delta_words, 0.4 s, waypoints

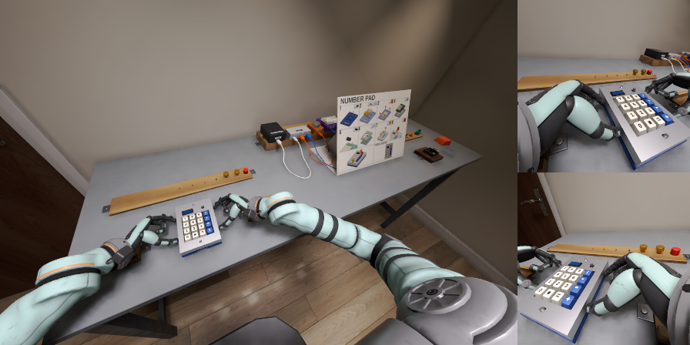R -84 461 271, -72 62 -30, -38 0 92, 39, tips 9 4 104, 10 74 105, 5 37 61. L -196 463 224, 73 61 30, 39 -1 -92, 33, tips 10 -8 104, 11 -71 105, 6 -37 61. Base. Camera 489, 6 71 71, 100 -8 0

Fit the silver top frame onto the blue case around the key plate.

R left 2 down 2 near 2 tipaway 0 close 1t504500500i502499501m500500500 L right 3 down 2 tipaway 0t503500500i502501500m500500500 B500500500
